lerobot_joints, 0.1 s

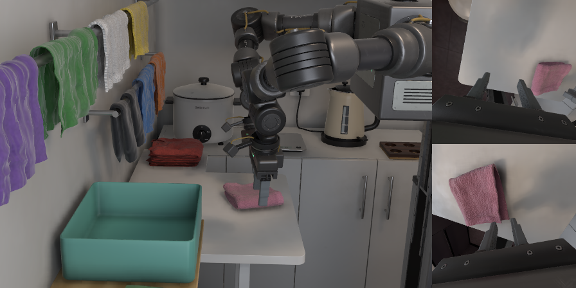R joints 88 22 -119 114 -46 -6 -24, 398 -86 60, -11 29 -95, 34 -89 -31, 29. L joints 94 43 -115 126 -58 -10 -3, 410 224 113, 3 -21 -98, 14 -97 21, 60. Torso joints 841. Base. Camera 497 1540 645, 2 -95 -30, -100 -2 1
{"right_j1.pos": 88.4, "right_j2.pos": 21.5, "right_j3.pos": -119.5, "right_j4.pos": 114.2, "right_j5.pos": -45.8, "right_j6.pos": -6.1, "right_j7.pos": -24.2, "right_grip.pos": 26, "left_j1.pos": 94.3, "left_j2.pos": 43.2, "left_j3.pos": -115.5, "left_j4.pos": 126.4, "left_j5.pos": -57.5, "left_j6.pos": -9.9, "left_j7.pos": -3.3, "left_grip.pos": 54, "t1.pos": 841.4, "forward.pos": 0.0, "left.pos": 0.0, "turn_left.pos": 0.0}

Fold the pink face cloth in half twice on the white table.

{"right_j1.pos": 88.4, "right_j2.pos": 21.6, "right_j3.pos": -119.5, "right_j4.pos": 114.2, "right_j5.pos": -45.8, "right_j6.pos": -6.2, "right_j7.pos": -24.1, "right_grip.pos": 26, "left_j1.pos": 94.3, "left_j2.pos": 43.0, "left_j3.pos": -115.5, "left_j4.pos": 126.5, "left_j5.pos": -57.6, "left_j6.pos": -9.9, "left_j7.pos": -3.1, "left_grip.pos": 54, "t1.pos": 841.4, "forward.pos": 0.1, "left.pos": 0.0, "turn_left.pos": 0.0}
